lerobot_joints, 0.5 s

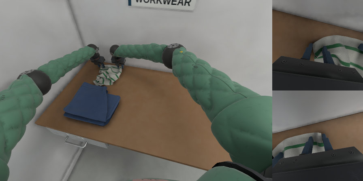R joints 78 8 -104 46 -106 63 -109, 1056 -32 816, 29 -12 -95, -41 -91 -1, 32. L joints 71 15 -83 41 77 -59 2, 1095 138 816, 27 -14 -95, -42 -91 1, 34. Torso joints 755. Base. Head -10 48. Camera 143 -13 1512, 65 -12 -75, -17 -98 0
{"right_j1.pos": 78.4, "right_j2.pos": 7.8, "right_j3.pos": -104.2, "right_j4.pos": 46.2, "right_j5.pos": -105.8, "right_j6.pos": 62.5, "right_j7.pos": -108.7, "right_grip.pos": 29, "left_j1.pos": 71.4, "left_j2.pos": 15.0, "left_j3.pos": -83.2, "left_j4.pos": 40.8, "left_j5.pos": 76.6, "left_j6.pos": -59.4, "left_j7.pos": 1.6, "left_grip.pos": 31, "t1.pos": 755.0, "forward.pos": 0.0, "left.pos": 0.0, "turn_left.pos": 0.0, "pan.pos": -10.0, "tilt.pos": 47.9}

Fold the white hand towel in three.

{"right_j1.pos": 78.2, "right_j2.pos": 7.5, "right_j3.pos": -104.3, "right_j4.pos": 45.6, "right_j5.pos": -105.7, "right_j6.pos": 62.8, "right_j7.pos": -109.1, "right_grip.pos": 24, "left_j1.pos": 71.2, "left_j2.pos": 15.1, "left_j3.pos": -83.4, "left_j4.pos": 40.9, "left_j5.pos": 76.2, "left_j6.pos": -58.7, "left_j7.pos": 1.6, "left_grip.pos": 27, "t1.pos": 754.1, "forward.pos": 0.0, "left.pos": 0.0, "turn_left.pos": 0.0, "pan.pos": -10.0, "tilt.pos": 47.9}
